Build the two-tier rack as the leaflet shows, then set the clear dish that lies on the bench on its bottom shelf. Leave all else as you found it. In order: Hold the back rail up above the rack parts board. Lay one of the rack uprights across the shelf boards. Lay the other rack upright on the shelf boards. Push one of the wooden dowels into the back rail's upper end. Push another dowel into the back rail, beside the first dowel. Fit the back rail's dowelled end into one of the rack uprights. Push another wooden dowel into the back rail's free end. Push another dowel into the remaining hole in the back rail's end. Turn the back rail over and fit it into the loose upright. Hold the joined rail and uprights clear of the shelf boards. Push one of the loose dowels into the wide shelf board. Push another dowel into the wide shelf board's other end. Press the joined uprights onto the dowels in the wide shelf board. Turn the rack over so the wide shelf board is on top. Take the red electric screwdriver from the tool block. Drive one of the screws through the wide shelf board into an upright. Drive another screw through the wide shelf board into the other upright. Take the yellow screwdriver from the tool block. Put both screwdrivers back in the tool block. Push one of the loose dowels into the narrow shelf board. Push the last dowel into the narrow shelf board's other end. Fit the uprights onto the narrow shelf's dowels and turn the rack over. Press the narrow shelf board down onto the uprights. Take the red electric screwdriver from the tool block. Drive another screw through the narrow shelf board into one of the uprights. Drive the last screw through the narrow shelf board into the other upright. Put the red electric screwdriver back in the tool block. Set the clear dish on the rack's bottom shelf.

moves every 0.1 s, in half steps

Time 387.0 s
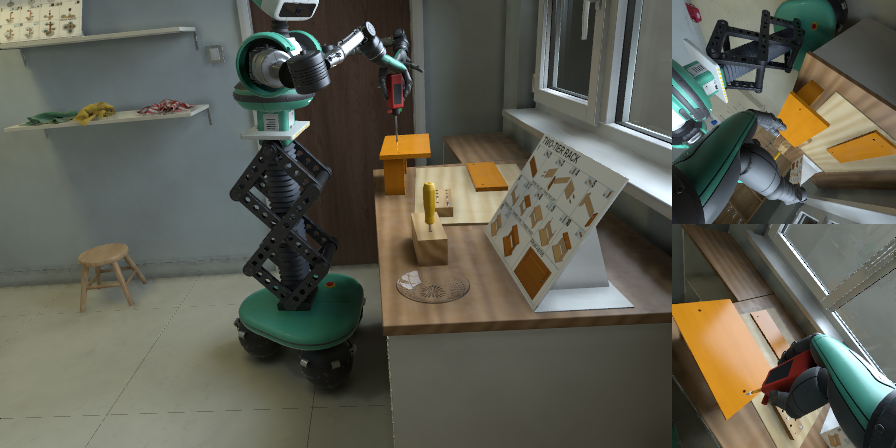C520 R546544670500600500593501535035t516523624i522573626m504573625r488573621l473568609e484514587 L576541773550544426581447522088t515505624i524402625m506402625r490460566l479461560e492516829

R505502516
R503502510
R501502504
hold
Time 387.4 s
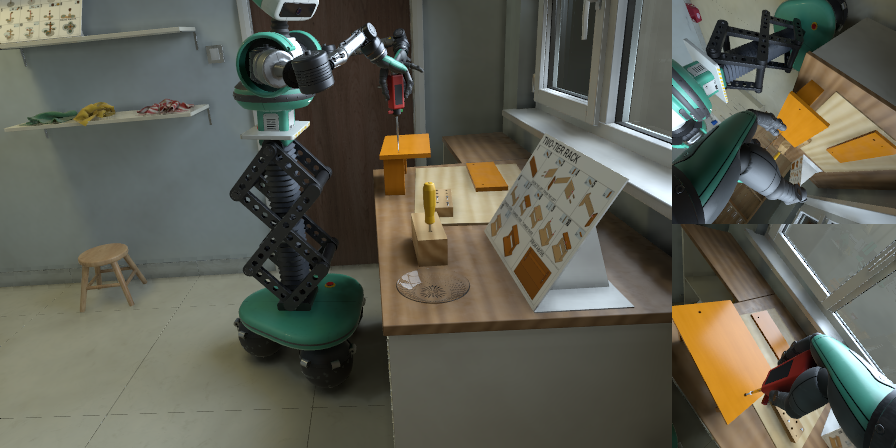C520 R547544672500600499594501535035t516523624i522573626m504573625r488573621l473568609e486514589 L576542773550544425581447522088t515505624i524402625m506402625r490460566l479461560e492516829

R498498501
hold
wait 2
R500500500
R500502500
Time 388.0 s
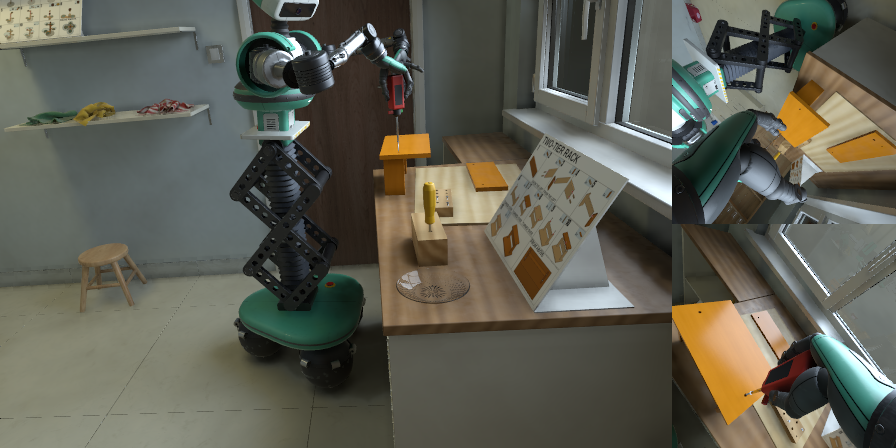C520 R547545672500600499594501535035t516523624i522573626m504573625r488573621l473568609e486514589 L576542773550544425581447522088t515505624i524402625m506402625r490460566l479461560e492516829

R500504500
R500504500
R499504498
R499504498
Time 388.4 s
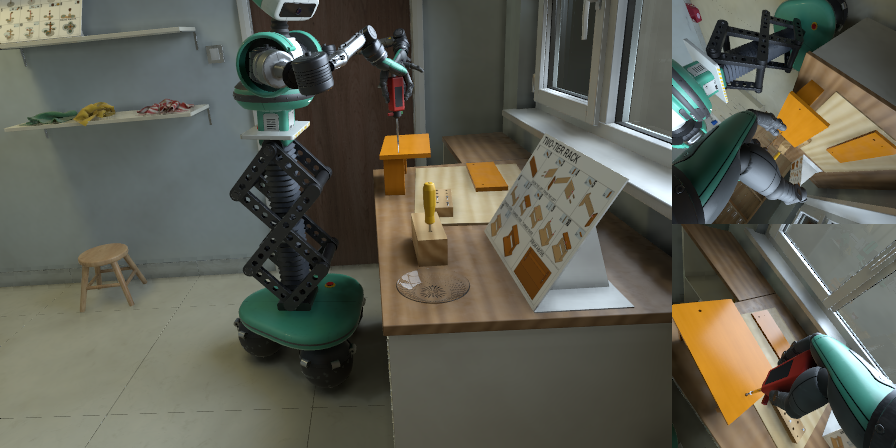C520 R547546672499600499594501535035t516523624i522573626m504573625r488573621l473568609e486515589 L576542773550544425581447522088t515505624i524402625m506402625r490460566l479461560e492516829

R498506501499500498500
R498508501
R500508500
R500508500
